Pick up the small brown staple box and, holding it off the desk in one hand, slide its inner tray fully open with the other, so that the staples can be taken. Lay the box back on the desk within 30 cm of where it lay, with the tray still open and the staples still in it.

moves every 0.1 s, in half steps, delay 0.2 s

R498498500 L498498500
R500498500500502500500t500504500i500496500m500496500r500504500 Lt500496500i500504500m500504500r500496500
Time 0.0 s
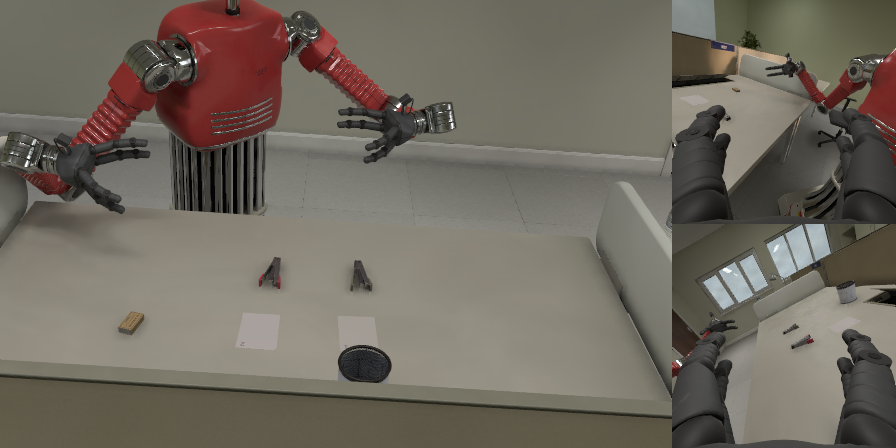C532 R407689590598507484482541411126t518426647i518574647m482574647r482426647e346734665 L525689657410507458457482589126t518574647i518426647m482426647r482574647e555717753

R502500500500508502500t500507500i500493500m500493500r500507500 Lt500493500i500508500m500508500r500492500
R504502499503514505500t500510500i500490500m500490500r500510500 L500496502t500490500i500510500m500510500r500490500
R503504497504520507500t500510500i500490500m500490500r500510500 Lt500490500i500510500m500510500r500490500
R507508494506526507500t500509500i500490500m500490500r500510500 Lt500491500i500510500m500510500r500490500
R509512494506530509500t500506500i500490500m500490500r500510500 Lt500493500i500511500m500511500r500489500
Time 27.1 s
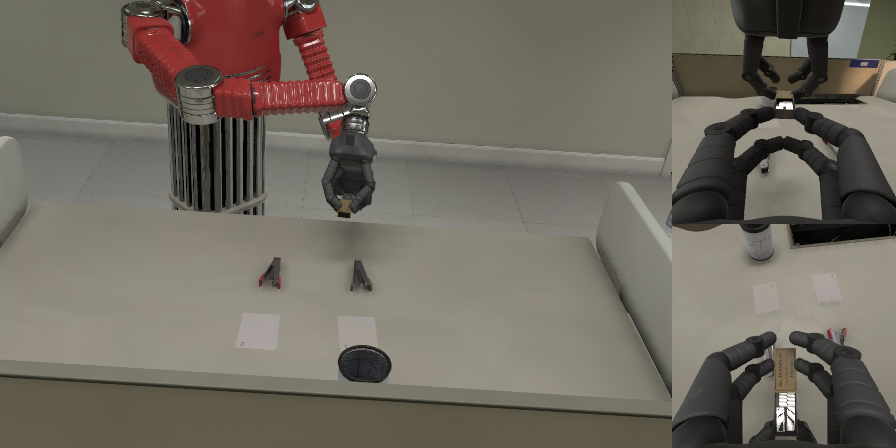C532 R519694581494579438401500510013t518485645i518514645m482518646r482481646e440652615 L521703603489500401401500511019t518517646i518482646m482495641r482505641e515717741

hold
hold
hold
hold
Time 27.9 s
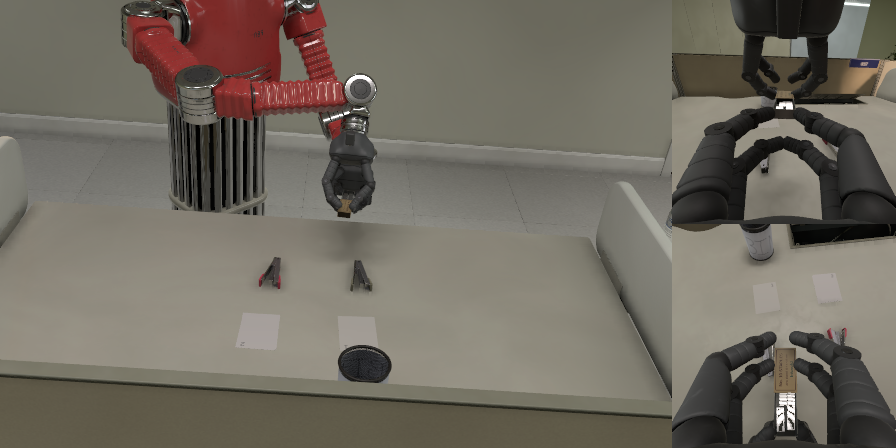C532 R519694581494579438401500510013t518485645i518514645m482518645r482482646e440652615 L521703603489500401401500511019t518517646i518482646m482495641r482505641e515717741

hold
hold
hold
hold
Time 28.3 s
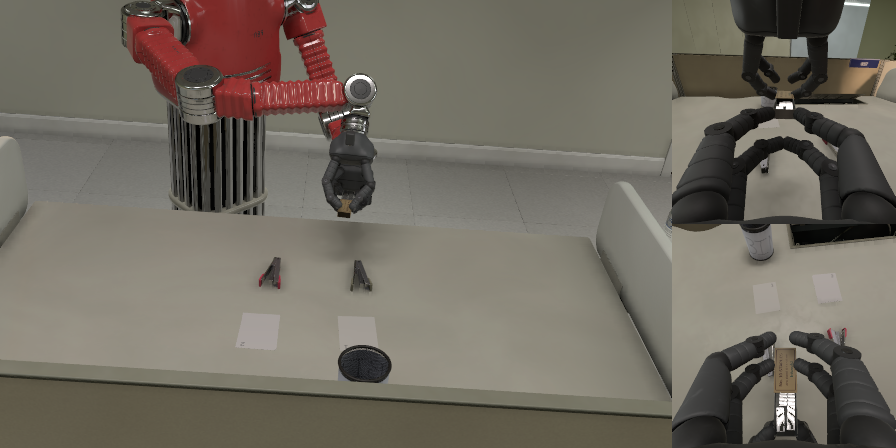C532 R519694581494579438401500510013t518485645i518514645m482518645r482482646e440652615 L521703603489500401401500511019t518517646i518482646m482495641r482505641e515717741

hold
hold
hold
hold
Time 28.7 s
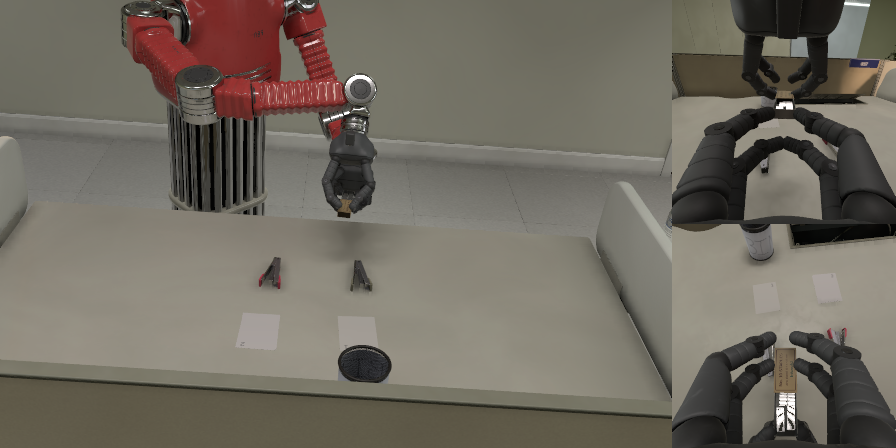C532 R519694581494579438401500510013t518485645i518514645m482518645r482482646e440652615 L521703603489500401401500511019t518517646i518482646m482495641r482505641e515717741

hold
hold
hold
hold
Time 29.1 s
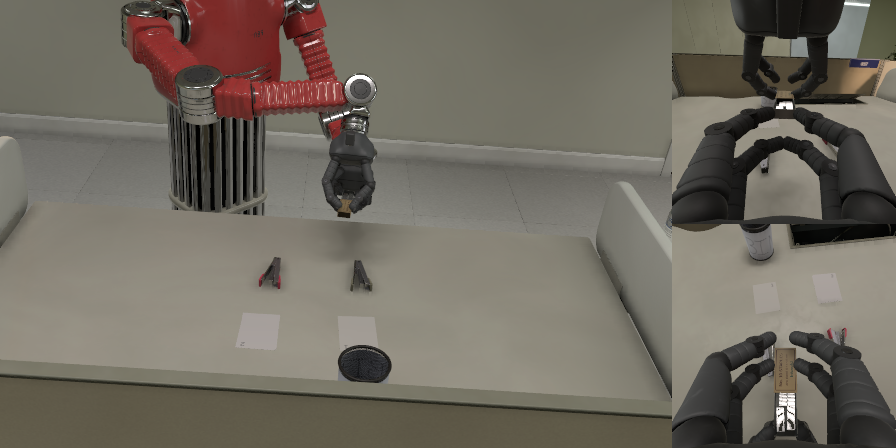C532 R519694581494579438401500510013t518485645i518514645m482518645r482482646e440652615 L521703603489500401401500511019t518517646i518482646m482495641r482505641e515717741

hold
hold
hold
hold
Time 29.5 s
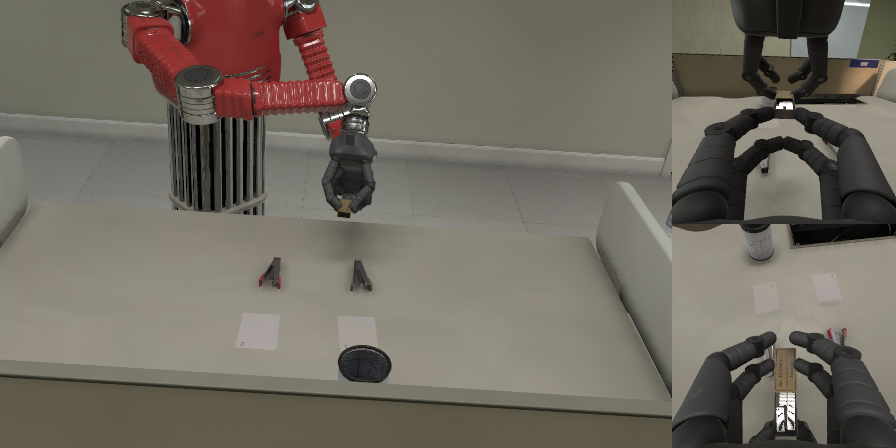C532 R519694581494579438401500510013t518485645i518514645m482518645r482482646e440652615 L521703603489500401401500511019t518517646i518482646m482495641r482505641e515717741

hold
hold
hold
hold
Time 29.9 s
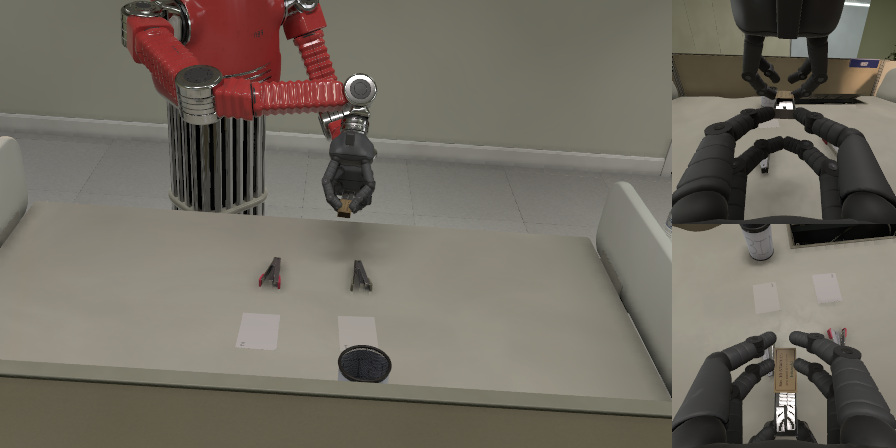C532 R519694581494579438401500510013t518485645i518514645m482518645r482482646e440652615 L521703603489500401401500511019t518517646i518482646m482495641r482505641e515717741

hold
hold
hold
hold
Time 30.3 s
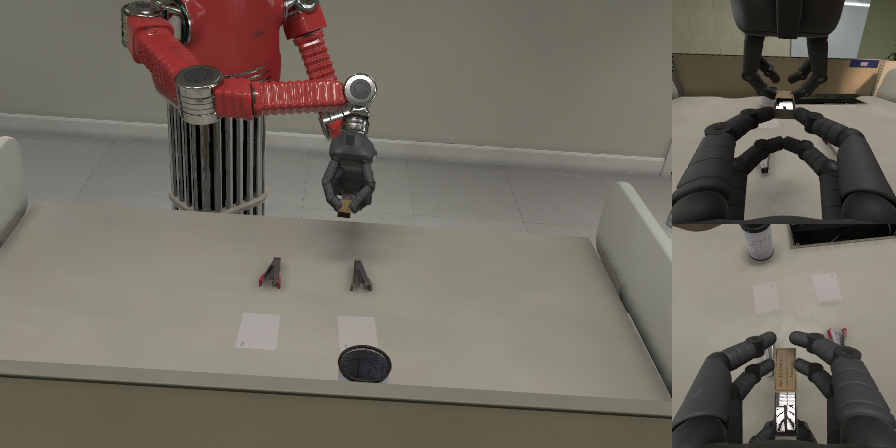C532 R519694581494579438401500510013t518485645i518514645m482518645r482482646e440652615 L521703603489500401401500511019t518517646i518482646m482495641r482505641e515717741

hold
hold
hold
hold
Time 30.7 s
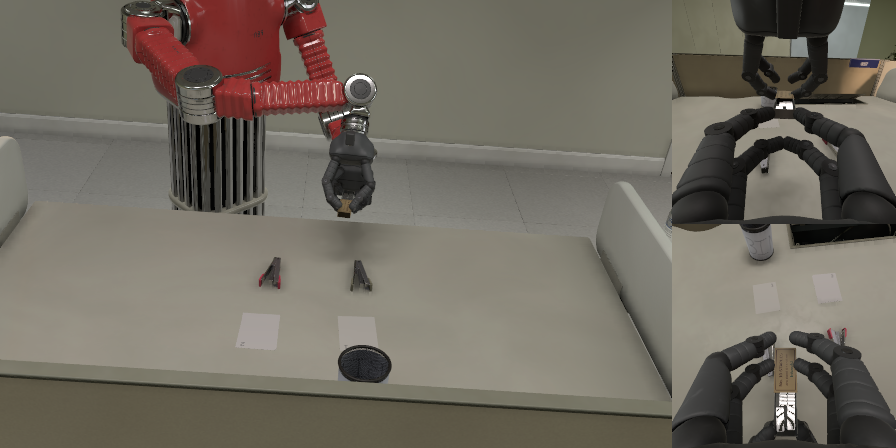C532 R519694581494579438401500510013t518485645i518514645m482518645r482482646e440652615 L521703603489500401401500511019t518517646i518482646m482495641r482505641e515717741

hold
hold
hold
hold
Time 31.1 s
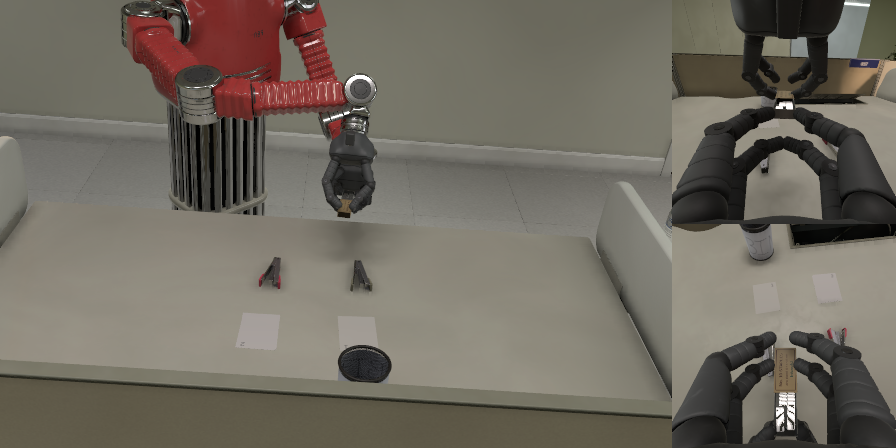C532 R519694581494579438401500510013t518485645i518514645m482518645r482482646e440652615 L521703603489500401401500511019t518517646i518482646m482495641r482505641e515717741

hold
hold
hold
hold
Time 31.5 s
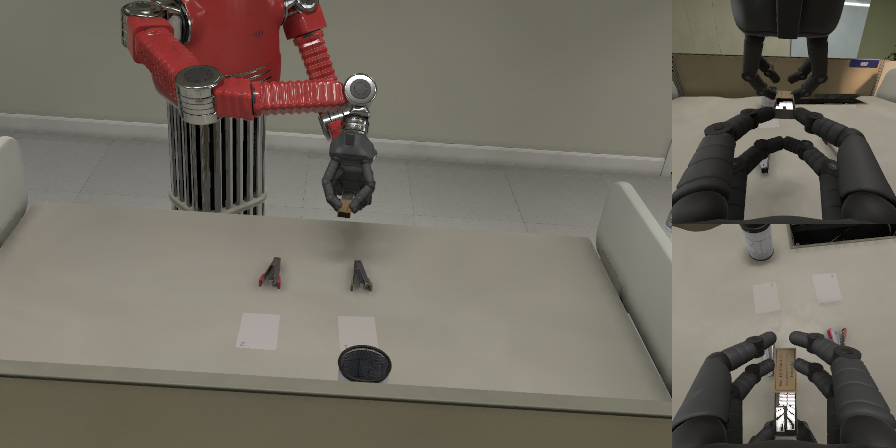C532 R519694581494579438401500510013t518485645i518514645m482518645r482482646e440652615 L521703603489500401401500511019t518517646i518482646m482495641r482505641e515717741

hold
hold
hold
hold
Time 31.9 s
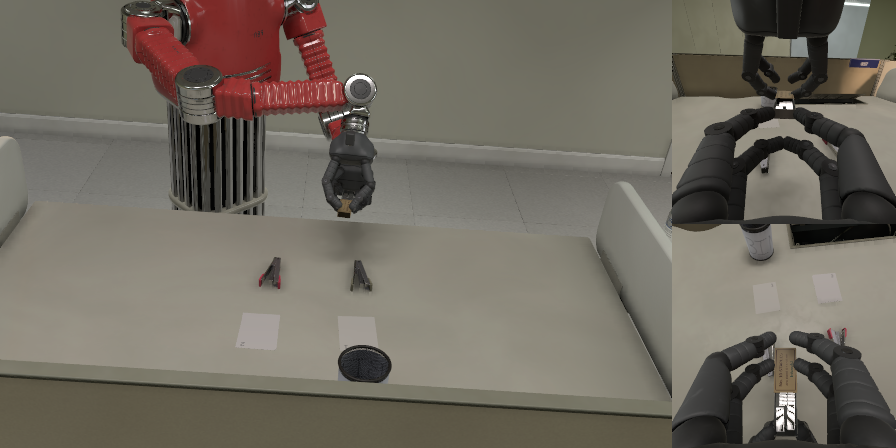C532 R519694581494579438401500510013t518485645i518514645m482518645r482482646e440652615 L521703603489500401401500511019t518517646i518482646m482495641r482505641e515717741

hold
hold
hold
hold
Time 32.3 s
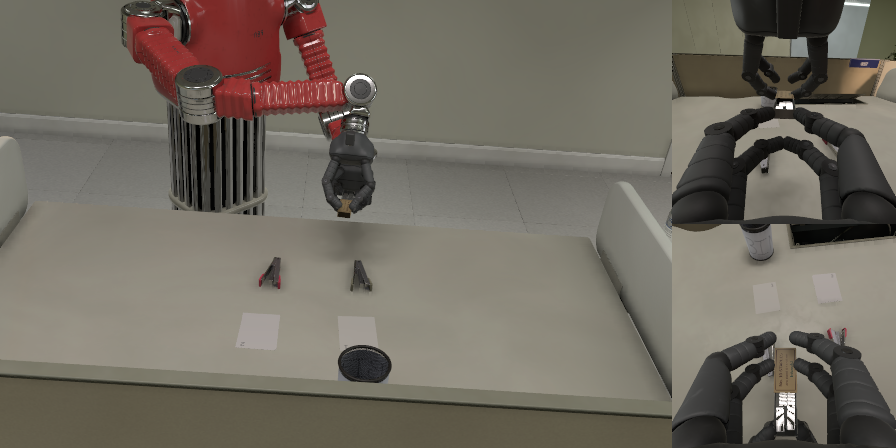C532 R519694581494579438401500510013t518485645i518514645m482518645r482482646e440652615 L521703603489500401401500511019t518517646i518482646m482495641r482505641e515717741

hold
hold
hold
hold
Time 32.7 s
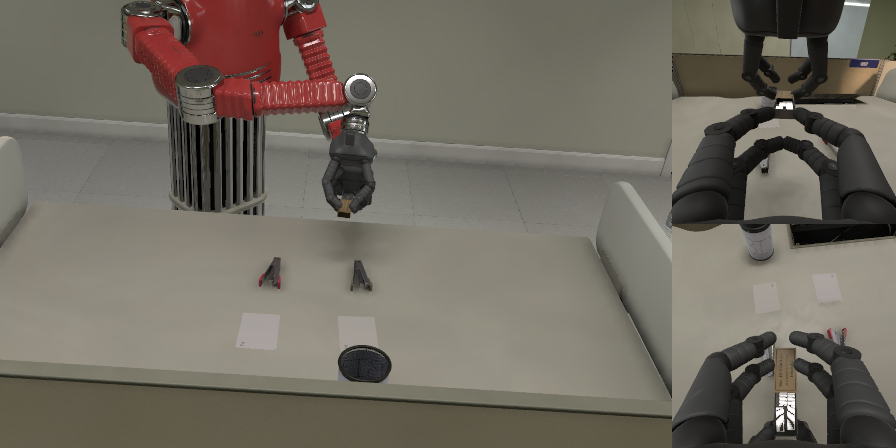C532 R519694581494579438401500510013t518485645i518514645m482518645r482482646e440652615 L521703603489500401401500511019t518517646i518482646m482495641r482505641e515717741

hold
hold
hold
hold
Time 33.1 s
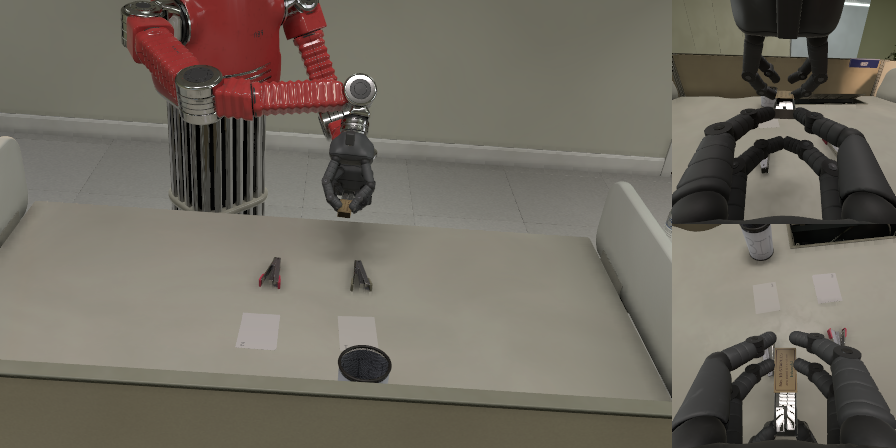C532 R519694581494579438401500510013t518485645i518514645m482518645r482482646e440652615 L521703603489500401401500511019t518517646i518482646m482495641r482505641e515717741

hold
hold
hold
hold
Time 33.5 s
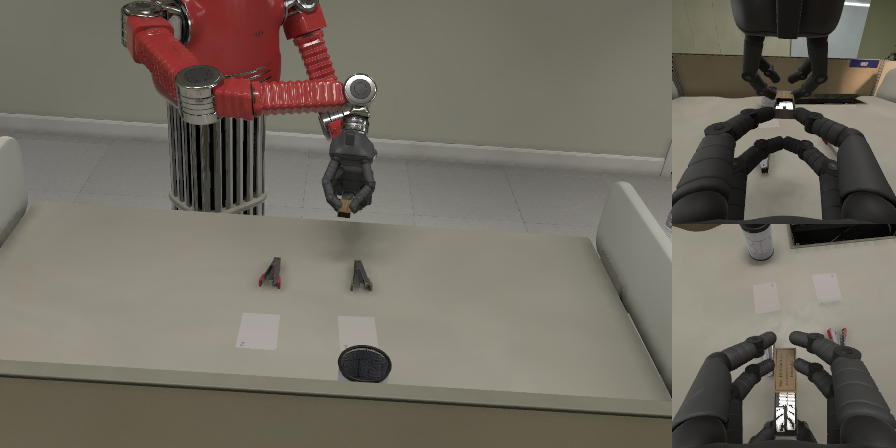C532 R519694581494579438401500510013t518485645i518514645m482518645r482482646e440652615 L521703603489500401401500511019t518517646i518482646m482495641r482505641e515717741

hold
hold
hold
hold
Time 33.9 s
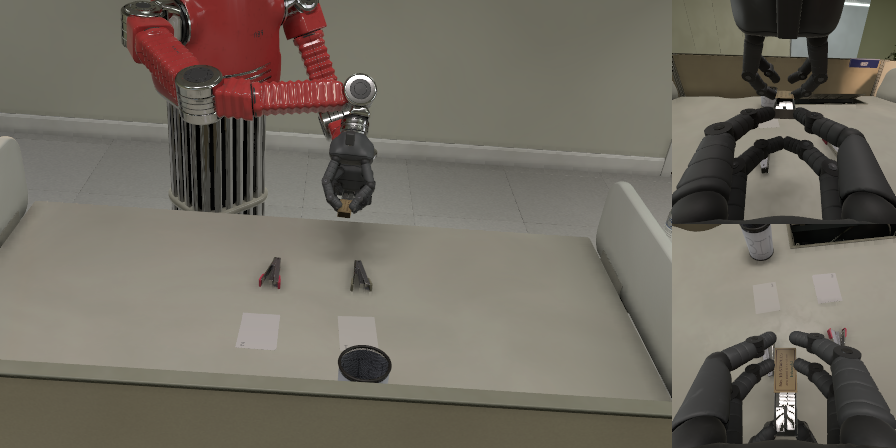C532 R519694581494579438401500510013t518485645i518514645m482518645r482482646e440652615 L521703603489500401401500511019t518517646i518482646m482495641r482505641e515717741

hold
hold
hold
hold
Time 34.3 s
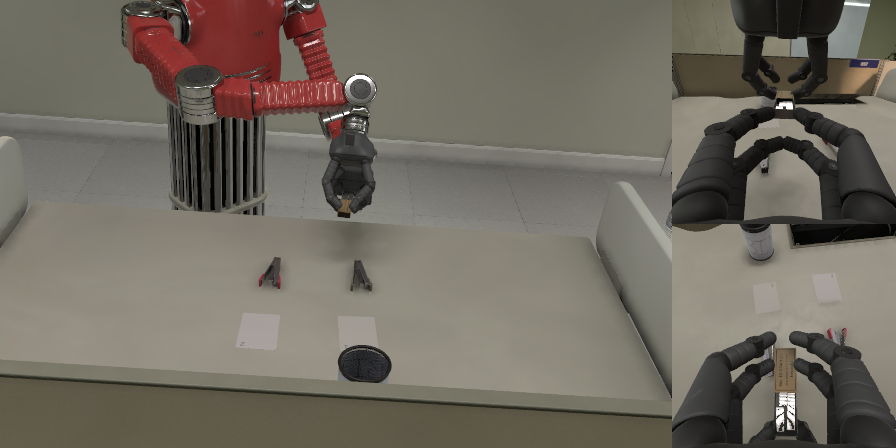C532 R519694581494579438401500510013t518485645i518514645m482518645r482482646e440652615 L521703603489500401401500511019t518517646i518482646m482495641r482505641e515717741

hold
hold
hold
hold
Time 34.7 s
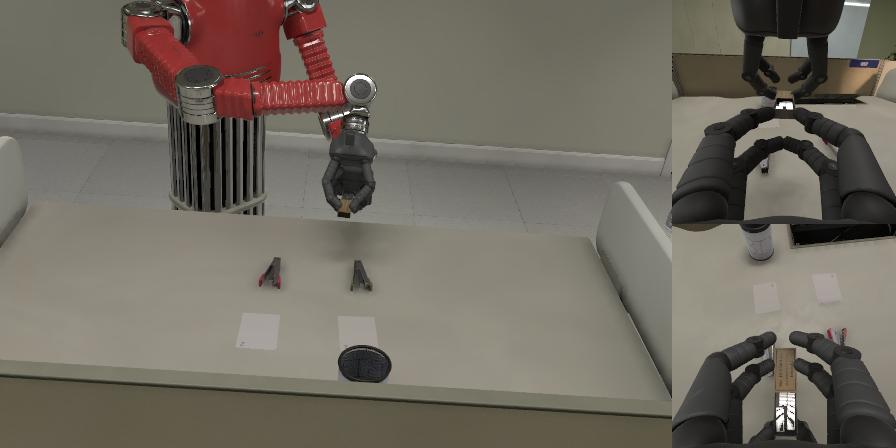C532 R519694581494579438401500510013t518485645i518514645m482518645r482482646e440652615 L521703603489500401401500511019t518517646i518482646m482495641r482505641e515717741

hold
hold
hold
hold
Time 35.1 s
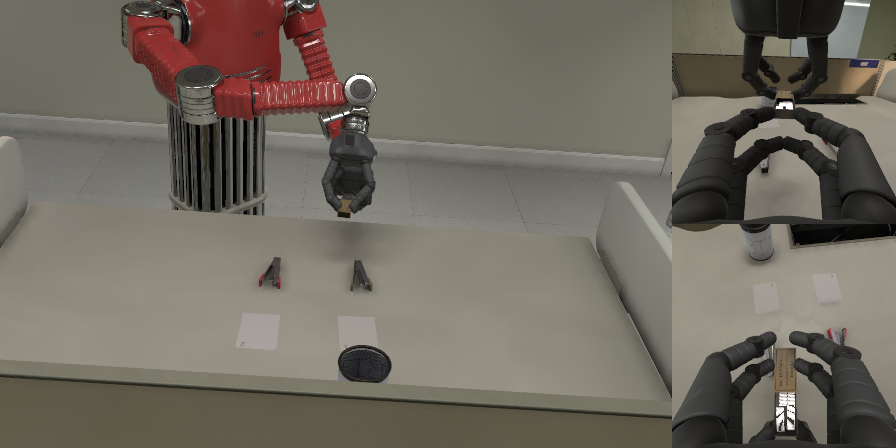C532 R519694581494579438401500510013t518485645i518514645m482518645r482482646e440652615 L521703603489500401401500511019t518517646i518482646m482495641r482505641e515717741

hold
hold
hold
hold
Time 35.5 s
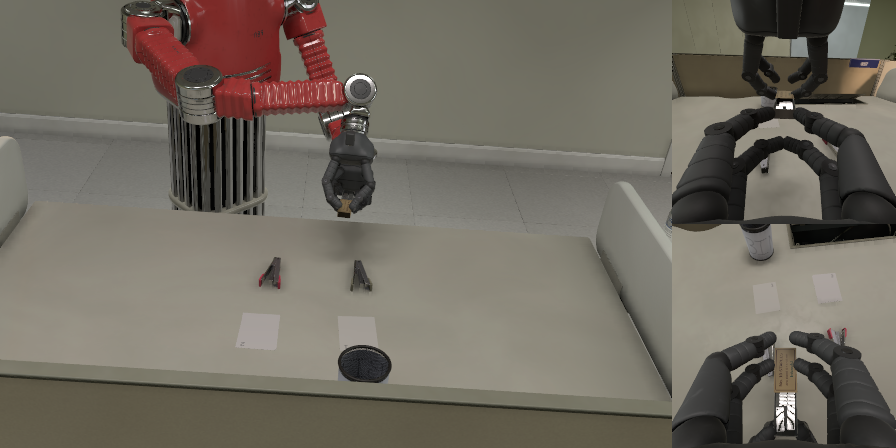C532 R519694581494579438401500510013t518485645i518514645m482518645r482482646e440652615 L521703603489500401401500511019t518517646i518482646m482495641r482505641e515717741

hold
hold
Rt500502499i500497499m500493498r500507498 Lt500484494i500523491m500512494r500488494
Rt500505498i500492497m500488496r500512496 Lt500495499i500507498m500504499r500496499
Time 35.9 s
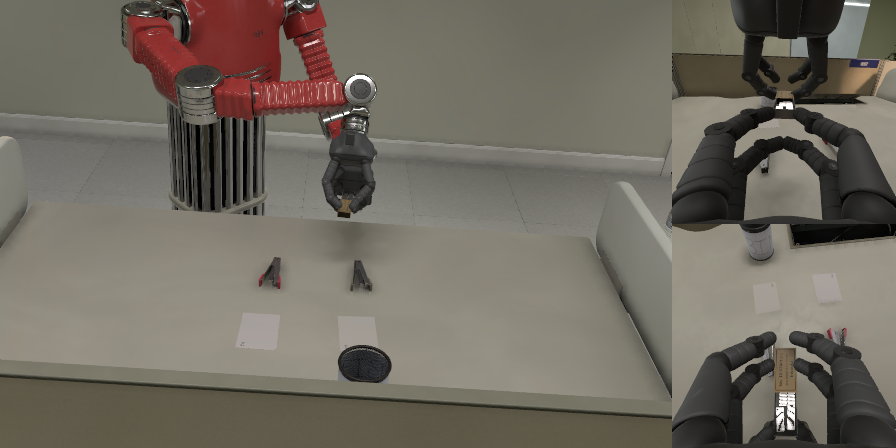C532 R519694581494579438401500510013t518485645i518514645m482518645r482482646e440652615 L521703603489500401401500511019t518517646i518482646m482495641r482505641e515717741

Rt500506497i500491496m500486495r500514494e500488498 Lt500501500i500499500m500499500r500501500
Rt500505498i500493497r500514495
Rr500514495 Lt500501499
Rt500501500i500499500 Li500500499m500499500r500501500
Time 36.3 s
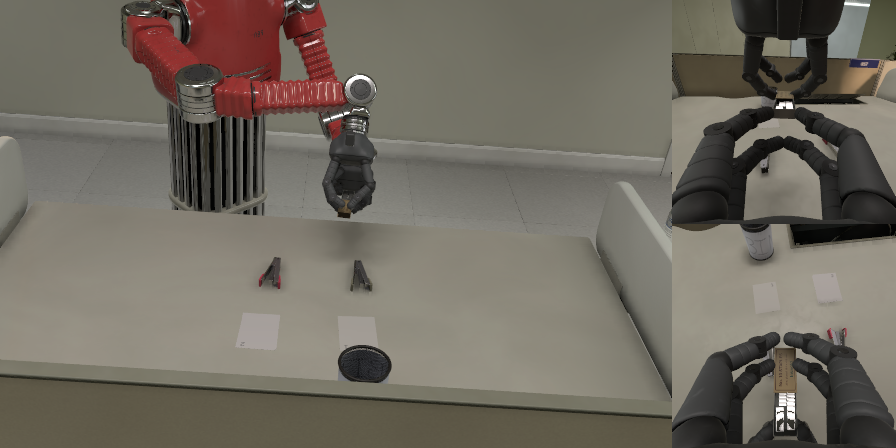C532 R519694581494578438401500510000t518490643i518506641m482517645r482482645e440650615 L521703603489500401401500511023t518519646i518480646m482493642r482507642e515717741

Lt500503500i500497500m500497500r500503500
Rm500488495r500513495 Lt500508500i500492500m500488502r500512502
Rt500499501i500500501m500488496r500513496 Lt500510501i500490501m500483504r500517504
Rt500492504i500512505m500500501r500501501 Lt500507501i500494501m500484504r500516504
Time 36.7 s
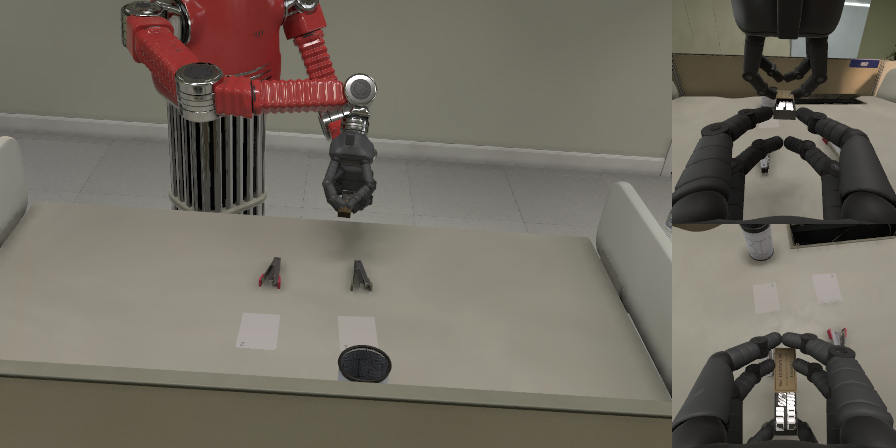C532 R519694581494579438401500510000t518491643i518505641m482517645r482482645e440650615 L521703603489500401401500511029t518523646i518478646m482489642r482511642e515717741

Rm500500502 Lt500502500i500497500m500489502r500511502
Rr500502501 Lm500494501r500506501
hold
Rr500504500 Lm500498501r500502501
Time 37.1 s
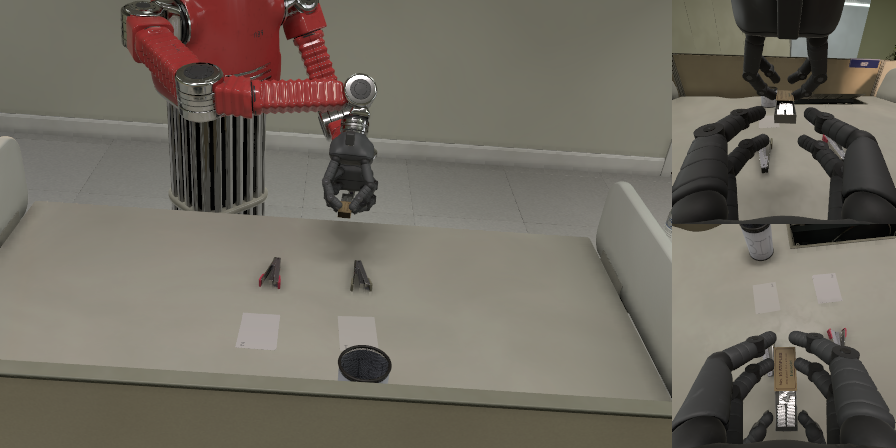C532 R519694581494579438401500510017t518483647i518516646m482519648r482481647e440650615 L521703603489500401401500511041t518529646i518471646m482473646r482527646e515717741

Rm500496499e498490499
hold
Rm500495498r500505498 L499496504
L501496512
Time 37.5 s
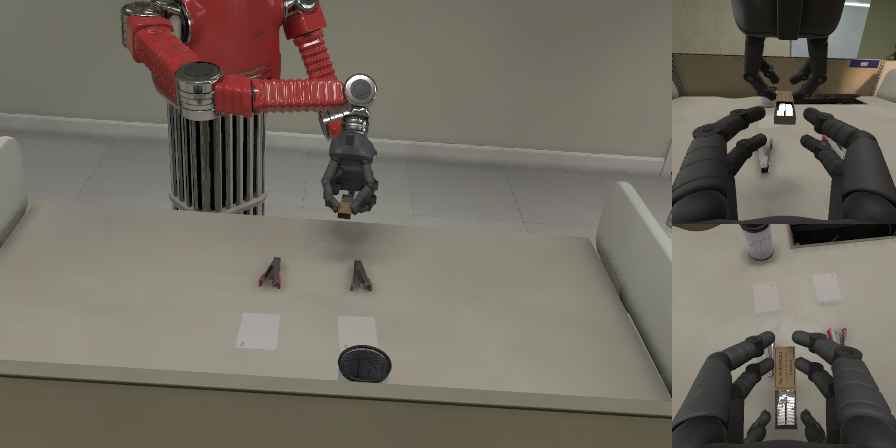C532 R519694581494578438401500510018t518483647i518517646m482520648r482480648e440649614 L521703603489500401401500511041t518529646i518471646m482471647r482529647e515717741

Rm500494498r500506498 L503496526
Rm500493498r500507498 L508496541
R496496501 L516494547
R484502494m500492497r500507497 L529488542
